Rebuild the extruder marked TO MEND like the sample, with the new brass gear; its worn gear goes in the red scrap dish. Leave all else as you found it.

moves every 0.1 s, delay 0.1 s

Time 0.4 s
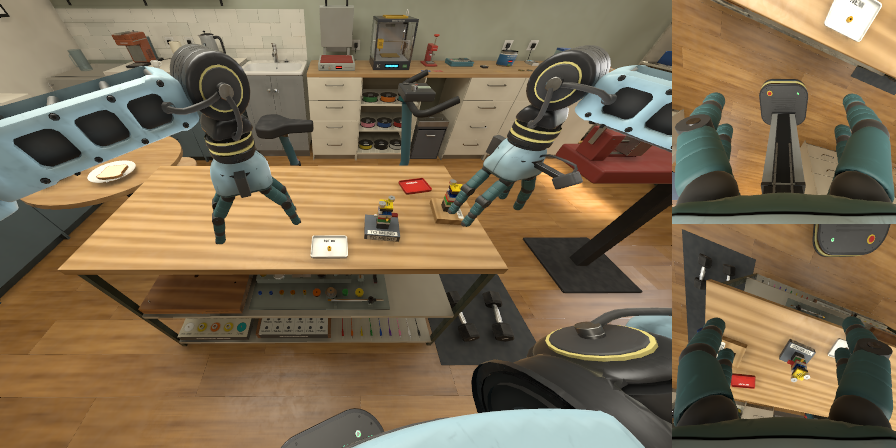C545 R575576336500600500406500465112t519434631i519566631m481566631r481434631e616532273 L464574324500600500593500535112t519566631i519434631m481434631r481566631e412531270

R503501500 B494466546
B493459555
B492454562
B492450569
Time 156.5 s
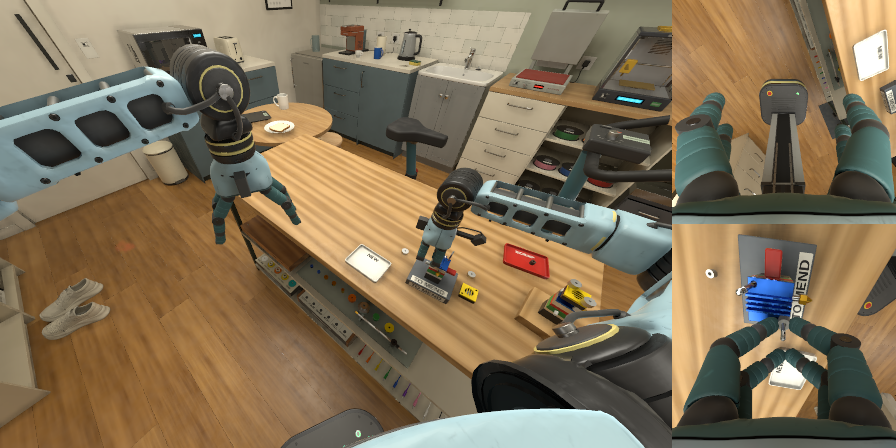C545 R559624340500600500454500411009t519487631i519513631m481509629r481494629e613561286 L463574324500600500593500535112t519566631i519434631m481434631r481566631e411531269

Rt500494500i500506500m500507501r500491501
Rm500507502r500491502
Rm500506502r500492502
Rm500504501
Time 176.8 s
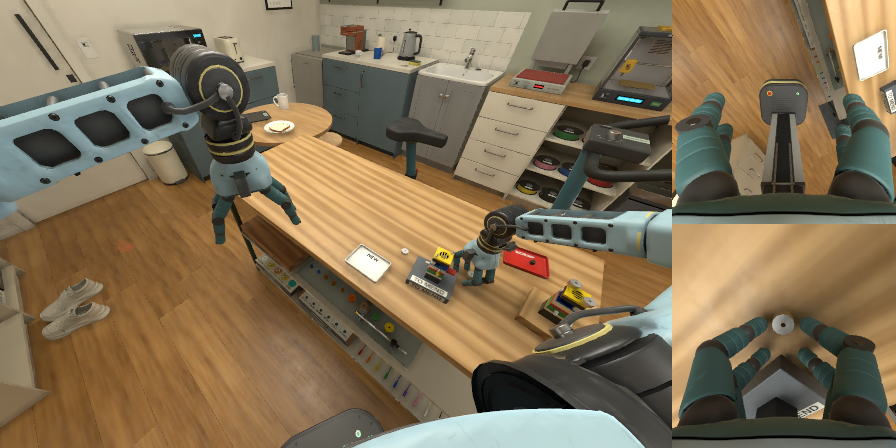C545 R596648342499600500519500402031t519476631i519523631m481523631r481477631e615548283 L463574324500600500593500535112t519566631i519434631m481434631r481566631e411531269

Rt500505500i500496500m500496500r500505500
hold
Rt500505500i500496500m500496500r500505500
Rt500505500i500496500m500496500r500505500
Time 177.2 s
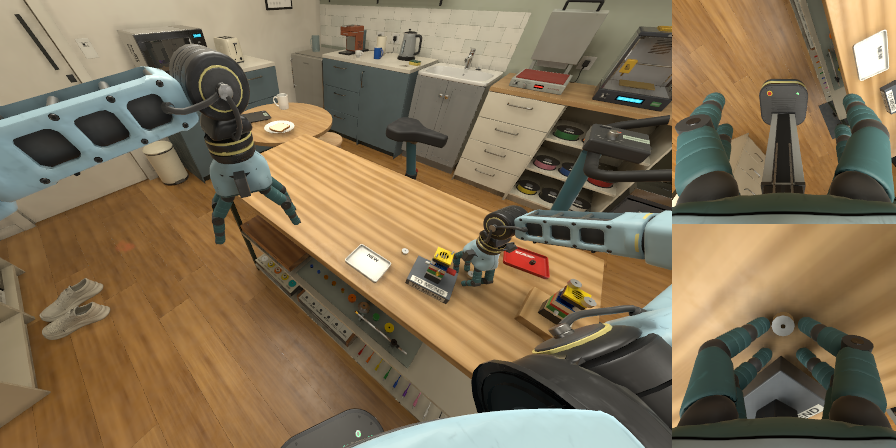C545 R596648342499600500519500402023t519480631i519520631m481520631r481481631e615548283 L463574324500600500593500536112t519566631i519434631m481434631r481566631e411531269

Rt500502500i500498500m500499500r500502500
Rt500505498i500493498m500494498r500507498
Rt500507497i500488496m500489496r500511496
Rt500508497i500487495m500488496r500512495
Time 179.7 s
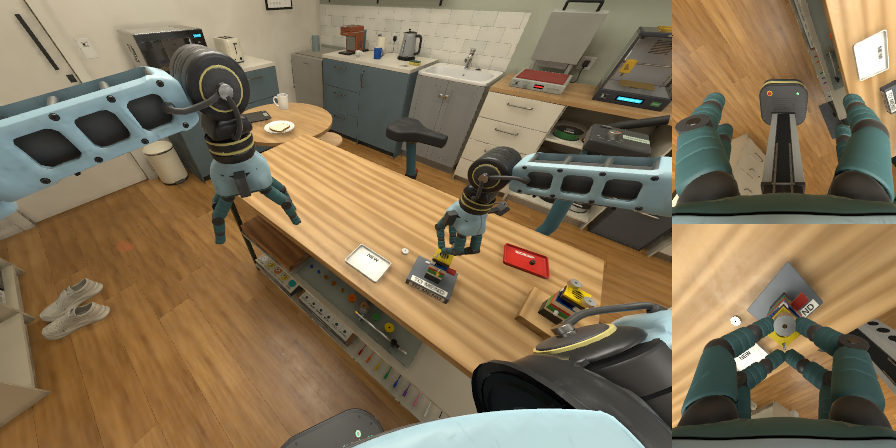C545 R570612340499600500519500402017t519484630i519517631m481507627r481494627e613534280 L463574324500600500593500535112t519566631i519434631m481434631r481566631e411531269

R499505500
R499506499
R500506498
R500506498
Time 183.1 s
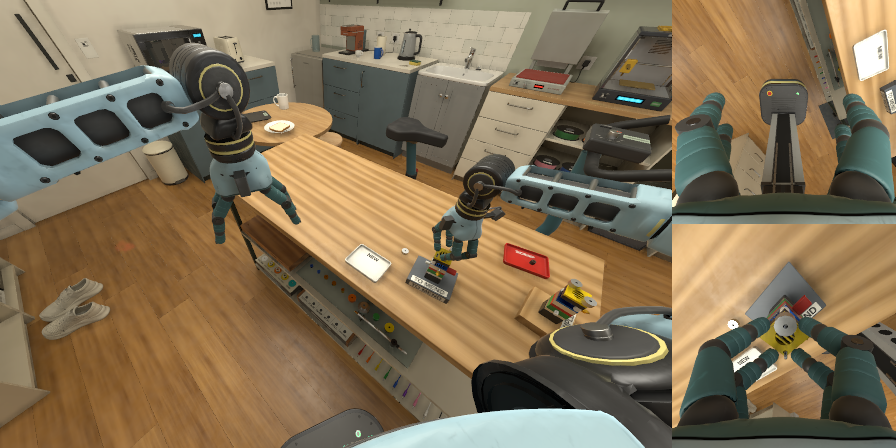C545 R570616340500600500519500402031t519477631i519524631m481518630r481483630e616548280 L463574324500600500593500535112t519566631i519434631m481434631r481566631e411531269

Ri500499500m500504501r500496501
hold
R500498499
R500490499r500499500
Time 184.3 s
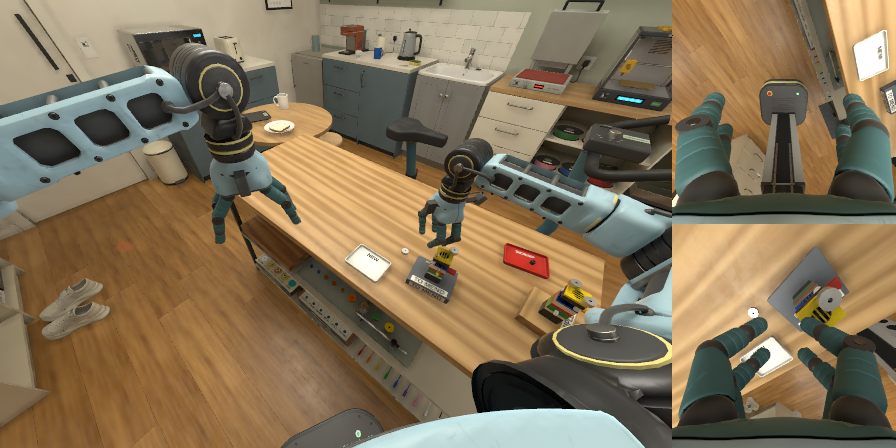C545 R560616352500600500519500402031t519476631i519524631m481523631r481477631e608565293 L463574324500600500593500535112t519566631i519434631m481434631r481566631e411530269

R472550531
R476554525
R481555519
R487548512
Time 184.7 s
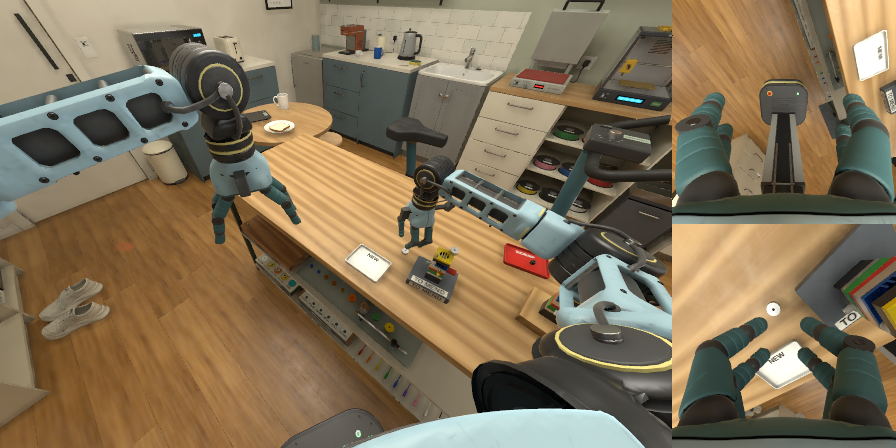C545 R552632362500600499519499402031t519476631i519524631m481523631r481477631e598577300 L464574324500600500593500536112t519566631i519434631m481434631r481566631e411530269

R493538507
R497524502
R499512500
hold
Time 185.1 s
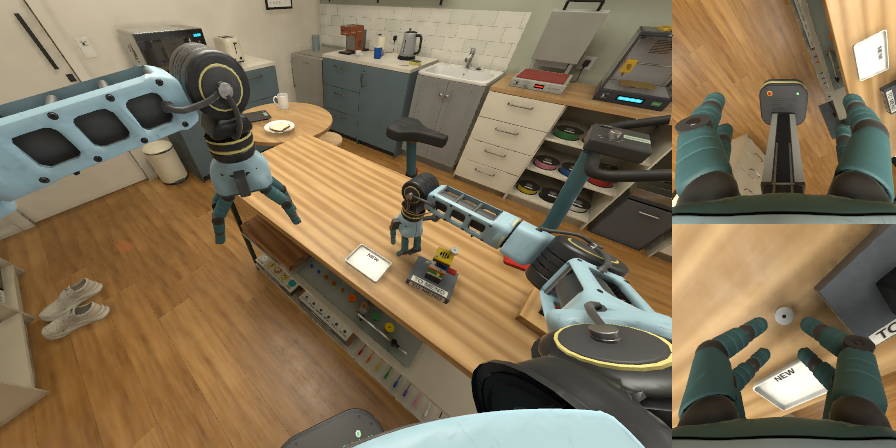C545 R551642364500600500519500402031t519476631i519524631m481523631r481477631e595581301 L464574324500600500593500535112t519566631i519434631m481434631r481566631e411530269

hold
hold
hold
R499506498
R499512498
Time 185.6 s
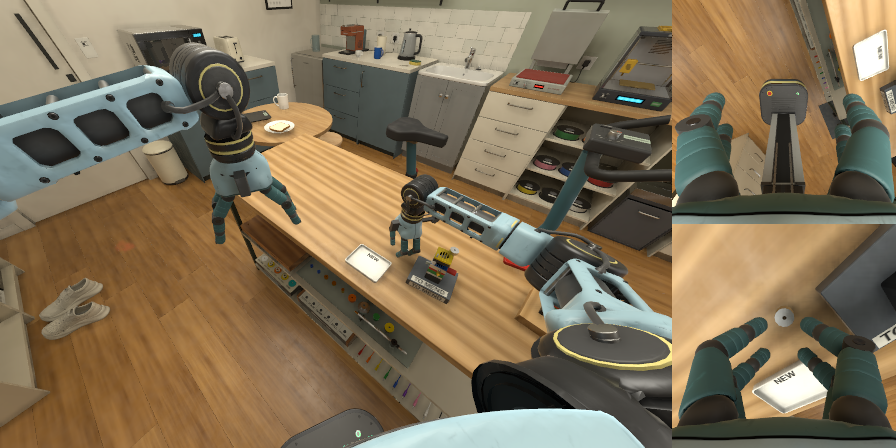C545 R551643364500600501519500402031t519476631i519524631m481523631r481477631e595581301 L464574324500600500593500535112t519566631i519434631m481434631r481566631e411530269

R499515498
R500513499
R500508499500500500500
hold
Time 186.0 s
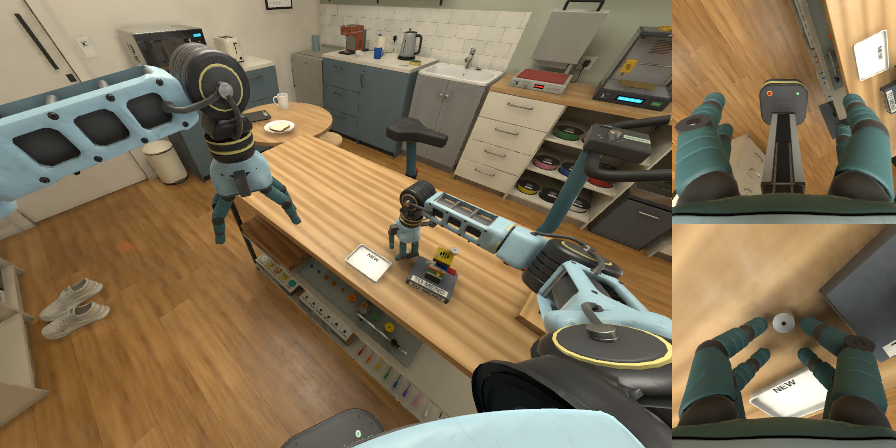C545 R551648364500600500519500402031t519476631i519524631m481523631r481477631e594583301 L464574324500600500593500535112t519566631i519434631m481434631r481566631e411530269

hold
Rt500505500i500495500m500495500r500504500
hold
Rt500505500i500495500m500495500r500504500
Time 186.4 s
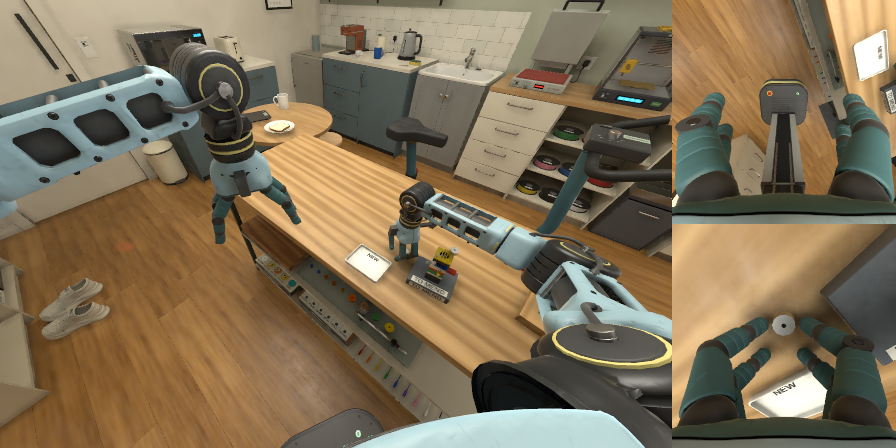C545 R551648364500600500519500402024t519480631i519521631m481520631r481479631e594583301 L464574324500600500593500535112t519566631i519434631m481434631r481566631e411530269

Rt500505500i500495500m500496500r500504500
Rm500497500r500504500
Rt500503499i500495499m500496499r500504499
Rt500505498i500490497m500492497r500507498
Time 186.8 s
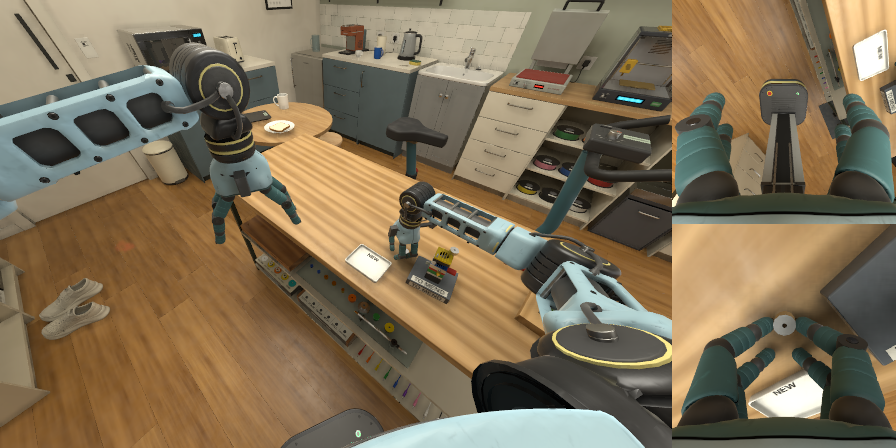C545 R551648364500600500519500402018t519483631i519518632m481516631r481483631e594583301 L464574324500600500593500535112t519566631i519434631m481434631r481566631e411530269

Rt500508497i500486495m500488496r500511496
R500498499
R500490498t500509497i500486495m500493497r500507497
R500479497t500508497i500488495m500497499r500503499
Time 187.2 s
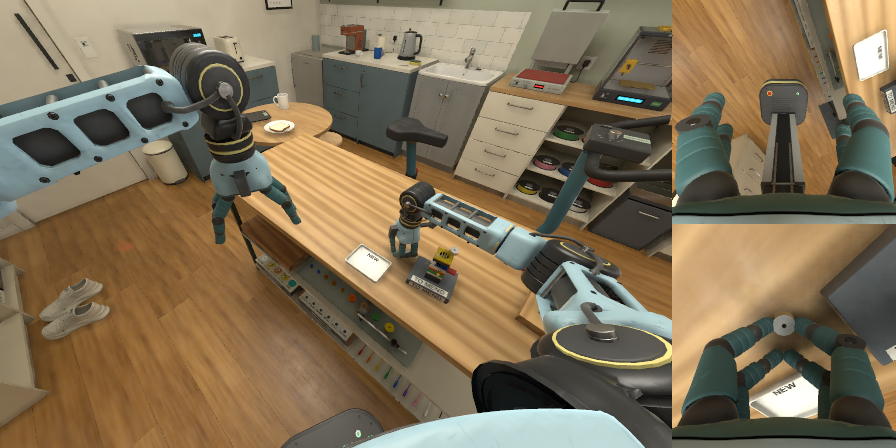C545 R551647363500600500519500402016t519484631i519516631m481506628r481492627e594582301 L464574324500600500593500535112t519566631i519434631m481434631r481566631e411530269

R501463494t500507498i500489496m500500501r500500501
R503450490t500506498i500491497m500502501r500499501
R505443483t500505499i500492497m500502501r500498501
R508441475t500504499i500494498m500503501r500497501
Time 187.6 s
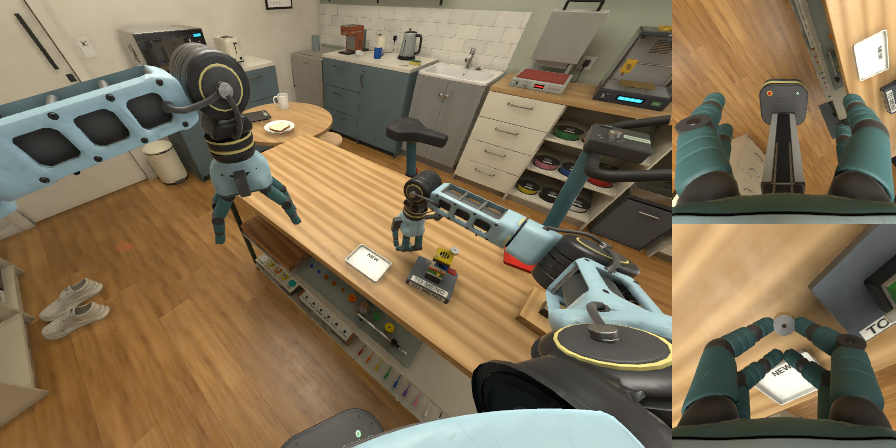C545 R551634361500600501519501402016t519484631i519516631m481507628r481491628e598577300 L464574324500600500593500535112t519566631i519434631m481434631r481566631e411530269

R511443466t500503499i500495498m500504501r500496501
R513448458m500504501r500496501
R515458452t500502499i500496499m500504501r500496501
R515467450t500504499i500493498m500499500r500500501
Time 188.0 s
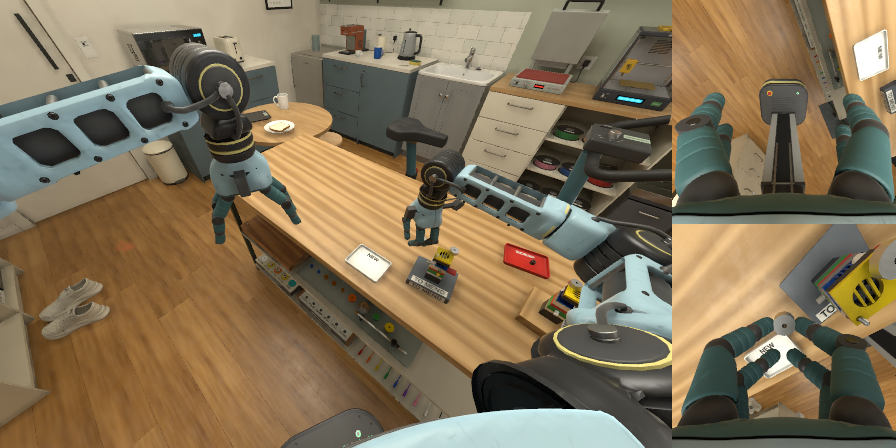C545 R555617350500600502519502402017t519484631i519517631m481511629r481487629e608566293 L464574324500600500593500535112t519566631i519434631m481434631r481566631e411530269

R513479457t500507498i500489496m500495498r500505498
R509488466t500509497i500486495m500492497r500508497
R505495479t500508498i500487496m500495498r500506498
Rt500506498i500490497m500499500r500501500
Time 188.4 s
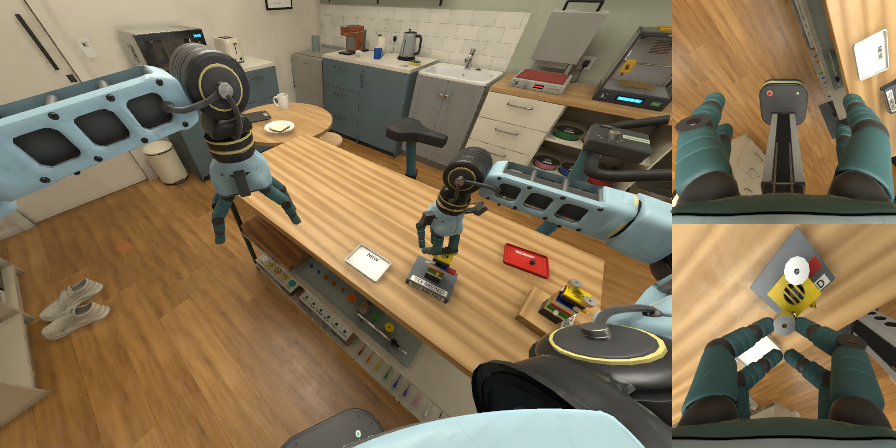C545 R559612339500600501519501402016t519484631i519516631m481506628r481492628e614554285 L463574324500600500593500536112t519566631i519434631m481434631r481566631e411531269

R501499495t500504499i500492498m500502501r500497501
Rt500503499i500494498m500504501r500496501
Ri500495498m500505501r500495501
Rt500502499m500505501r500496501
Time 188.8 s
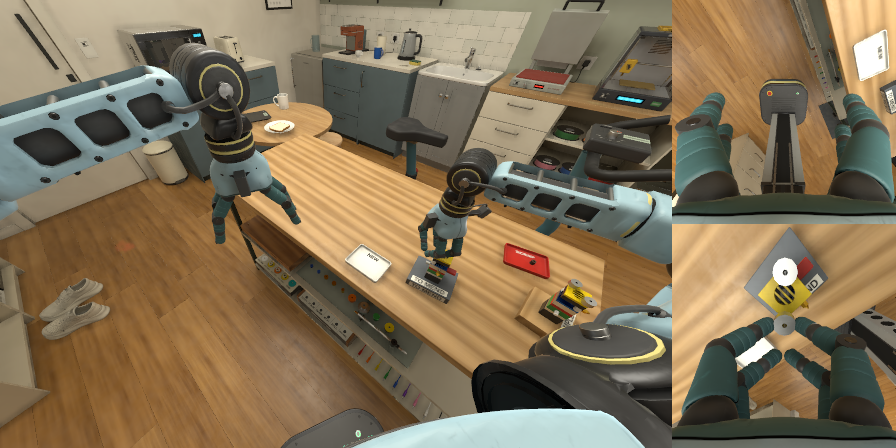C545 R559612338500600500519500402017t519484631i519517631m481510629r481489629e614553284 L463574324500600500593500535112t519566631i519434631m481434631r481566631e411531269

Ri500496498m500504501r500496501
R499500498t500504499i500493498m500499500r500501500
R499502498t500507498i500489496m500494498r500506498
R499504498t500509497i500486495m500491497r500509497
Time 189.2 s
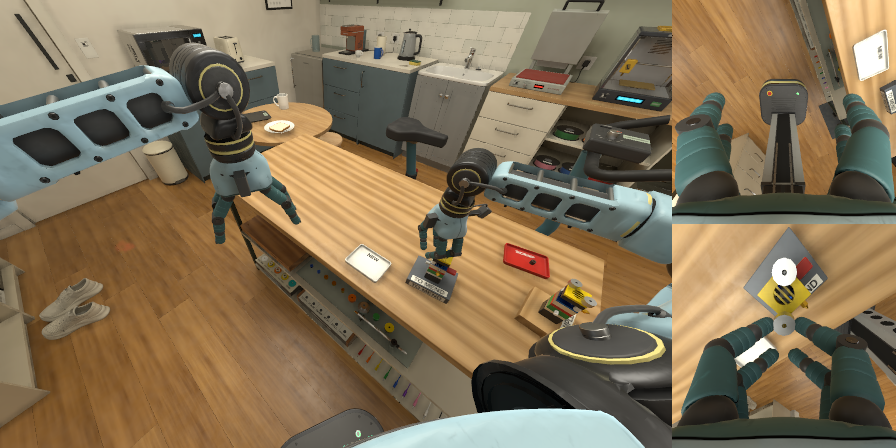C545 R559612338500600500519500402016t519484631i519517631m481510629r481488629e614553285 L463574324500600500593500535112t519566631i519434631m481434631r481566631e411531269

R500505498
R500505498t500507497i500488496m500497499r500502499
R500505499t500505498i500491497m500501501r500498501
R499505499t500504499i500493498m500503502r500496502
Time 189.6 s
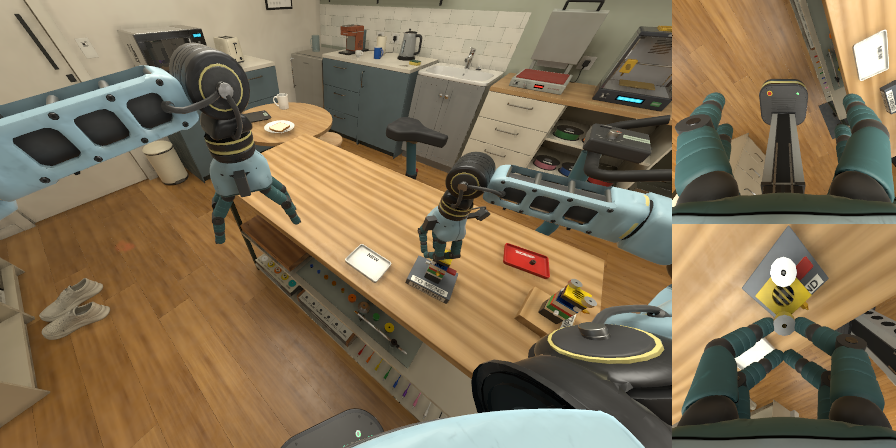C545 R559614337500600500519500402016t519484631i519516631m481506628r481492628e614553285 L463574324500600500593500535112t519566631i519434631m481434631r481566631e411531269

R499506499t500503499m500504501
Ri500494498m500503501r500497501
Rm500503501r500497501
Rr500498500
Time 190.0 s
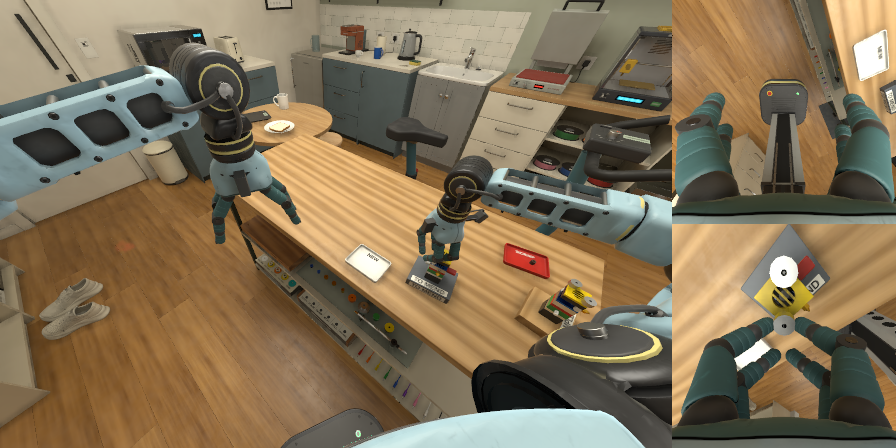C545 R559616338500600500519500402017t519484631i519517631m481510629r481488630e614554285 L463574324500600500593500535112t519566631i519434631m481434631r481566631e411531269

Rt500505499i500492498m500499500r500501500
Ri500491497m500497499r500503499
Rt500506499i500490497
Rt500504499i500493498
Rt500501499i500498499m500501500r500499500
Rt500499500i500501500m500503501r500497501
Rt500497500i500503500m500505501r500495501
Rt500495500i500505500m500507501r500493501
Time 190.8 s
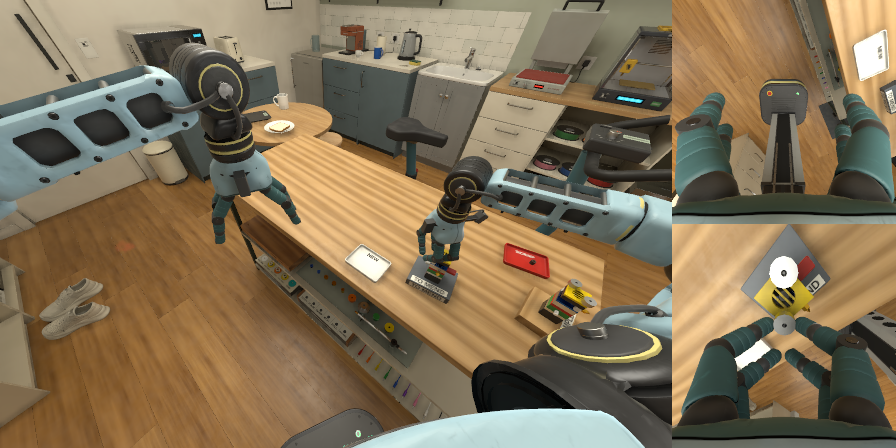C545 R559616338500600500519500402019t519483631i519518631m481510629r481488629e614554285 L463574324500600500593500535112t519566631i519434631m481434631r481566631e411531269

Rt500493500i500507500m500511501r500491501
Rt500495500i500504500m500510501r500492501
Rt500498500r500494501
Rm500504501
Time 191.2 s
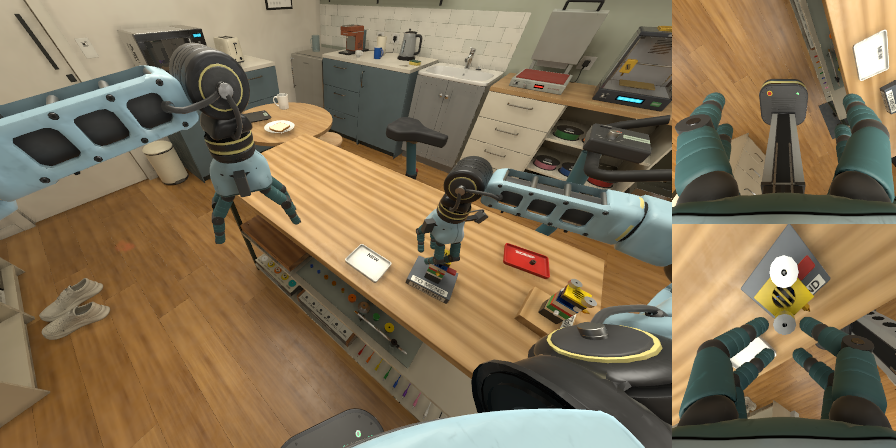C545 R559616338500600500519500402031t519476631i519524632m481520630r481480631e614554285 L463574324500600500593500535112t519566631i519434631m481434631r481566631e411531269

hold
Rm500502500
Rr500499500
R501499498m500501500
R510499499
R518499500500499500500
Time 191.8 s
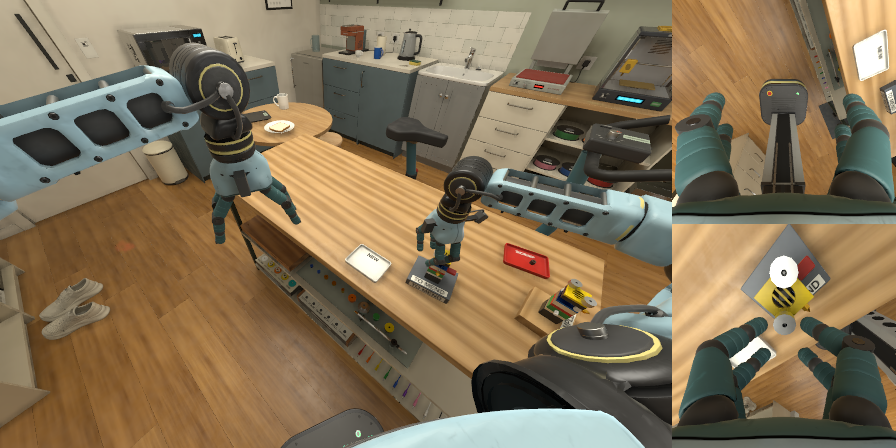C545 R559616337500600500519500402031t519476631i519524632m481523631r481477631e615553284 L463574324500600500593500535112t519566631i519434631m481434631r481566631e411531269

R518499500
hold
hold
Rt500505500i500494500m500495500r500505500
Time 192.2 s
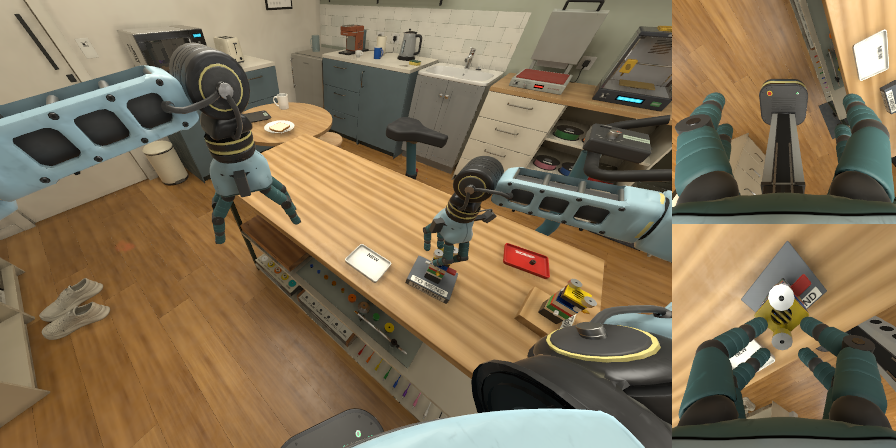C545 R564616338500600500520500402031t519476631i519524632m481524631r481477631e615549282 L463574324500600500593500535112t519566631i519434631m481434631r481566631e411531269

hold
Rt500506500i500494500m500495500r500505500
Rt500501500i500498500m500499500r500501500
Rt500507498i500488496m500489497r500511497
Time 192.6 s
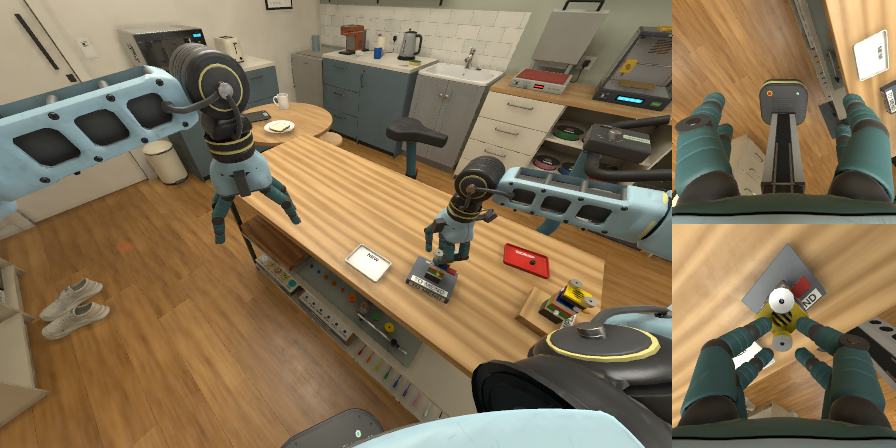C545 R564616338500600500520500402020t519482631i519518631m481519631r481481631e615549282 L463574324500600500593500536112t519566631i519434631m481434631r481566631e411531269

Rt500502500i500498500m500497500r500502500
Rt500506498i500491497m500491497r500509497
R500499497t500498501i500504501m500502501r500498501
R503499496
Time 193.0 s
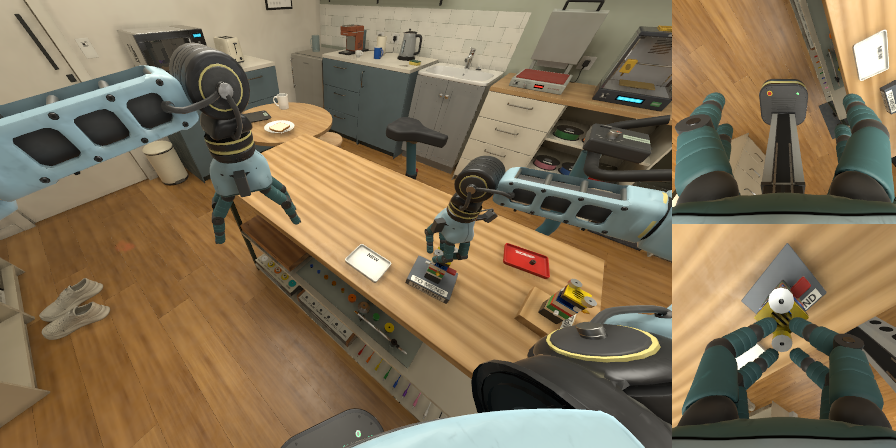C545 R564616338500600500520500402008t519487630i519511630m481512629r481488629e615549282 L463574324500600500593500535112t519566631i519434631m481434631r481566631e411531269

R519499498t500497501
R534500503i500502501
R533500509
R520500510
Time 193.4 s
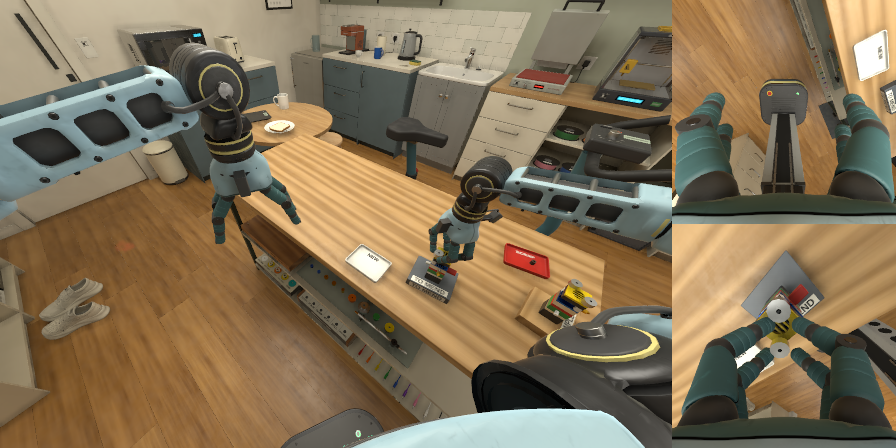C545 R570616338499600500520500402018t518481632i519516631m481515631r481480632e617544278 L464574324500600500593500536112t519566631i519434631m481434631r481566631e412530269

R491499504t500503499
R468499498
R467499490
R480499488
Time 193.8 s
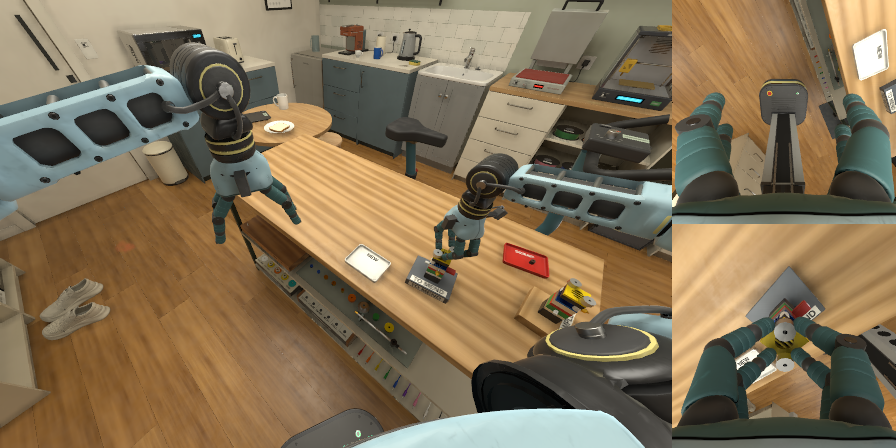C545 R568616340500600500520500402018t518484631i519518632m481518631r481484631e615549282 L463574324500600500594500535112t519566631i519434631m481434631r481566631e410531269

R509499493
R532499499
R532499507
R519500509
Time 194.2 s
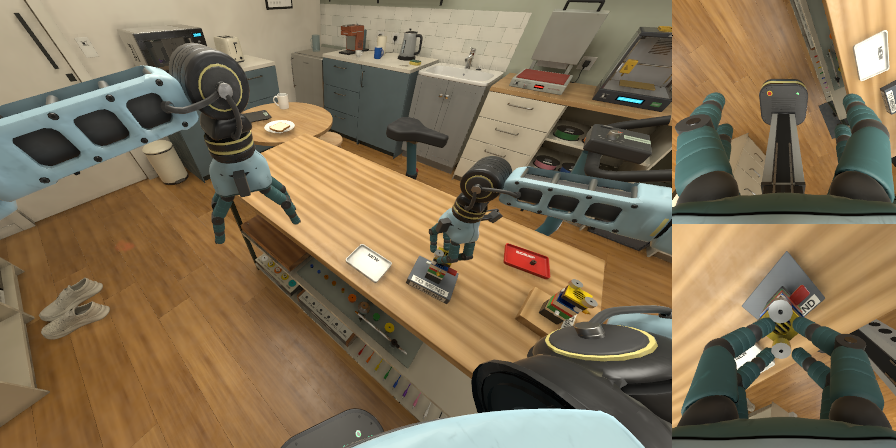C545 R571616339500600500520500402018t518482631i519516631m481516631r481480632e617543278 L464574324500600500593500536112t519566631i519434631m481434631r481566631e412530269

R491500504
R468499498
R467498490
R481498488
